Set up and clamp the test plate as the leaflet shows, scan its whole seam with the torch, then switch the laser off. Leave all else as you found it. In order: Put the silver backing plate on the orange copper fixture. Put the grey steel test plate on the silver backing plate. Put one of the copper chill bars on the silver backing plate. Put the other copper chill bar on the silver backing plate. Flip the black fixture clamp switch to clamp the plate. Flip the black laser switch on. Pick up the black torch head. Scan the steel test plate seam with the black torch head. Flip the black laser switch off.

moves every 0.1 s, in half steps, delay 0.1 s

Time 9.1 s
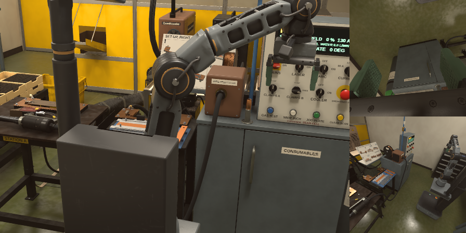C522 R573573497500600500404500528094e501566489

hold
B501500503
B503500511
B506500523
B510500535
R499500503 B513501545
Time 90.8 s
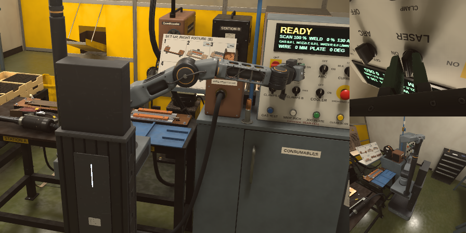C522 R629603658562500578422506562017e514604629

R489500487500500500509
R478500473500500500540
R466498459500500500540
R463498456500500500540
R470500461500500500540
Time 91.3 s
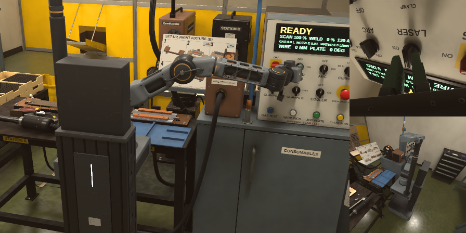C522 R625603653562499578422506562016e511599627

R477500471500500500540
R488500484500500500540
R497500495500500500540
R500500500500500500540
R500500500500500500536
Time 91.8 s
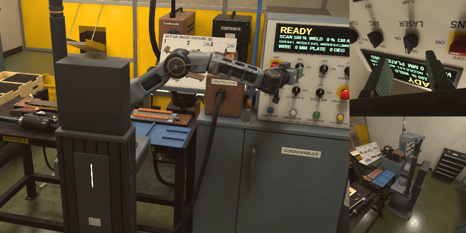C522 R620603646562499578422506562058e507594624

hold
hold
hold
hold
B499500500
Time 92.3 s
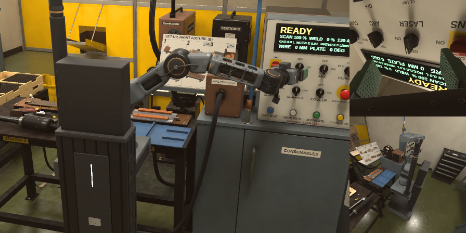C522 R620603646562499578422506562094e507594624

B491500500
R500500500 B476500500
B462500499
B452500499
B450500499
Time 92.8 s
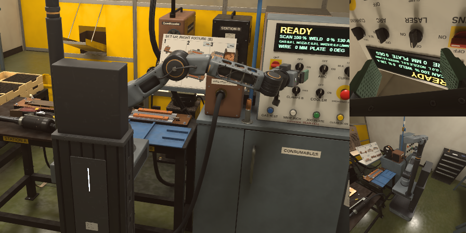C522 R618603638562499578422506562094e505594615

B455500500
B466500500
B481500500
hold
hold
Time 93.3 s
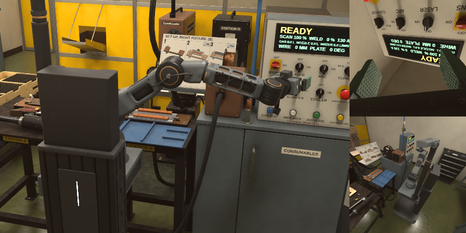C522 R613603616562499578422506562094e500594595

hold
hold
hold
hold
hold
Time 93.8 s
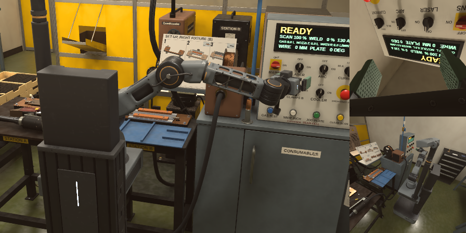C522 R614603617562499578422506562094e500594595

hold
hold
hold
hold
hold
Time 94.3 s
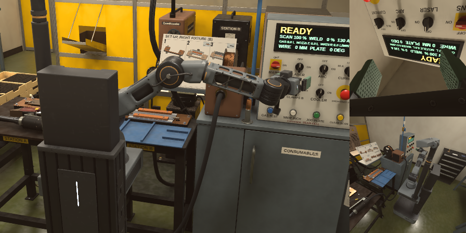C522 R614603617562499578422506562094e500594595

hold
hold
hold
hold
hold
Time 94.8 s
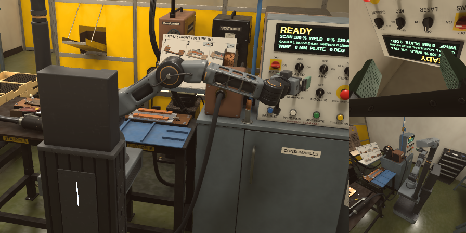C522 R614603617562499578422506562094e500594595

hold
hold
